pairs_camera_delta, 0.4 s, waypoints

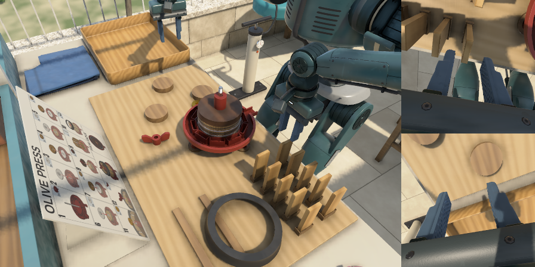R -103 -333 988, 1 70 71, -94 26 -24, 47. L 228 -6 746, 1 70 71, -51 -61 61, 34. Base. Camera 694, -1 -70 -71

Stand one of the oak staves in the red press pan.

R: position x=+0 y=+0 z=+0 | L: position x=+4 y=+35 z=+37 rotation rx=+0.4 ry=+0.6 rz=+0.1 | base forward=+0 left=+0 turn_left=+0.0
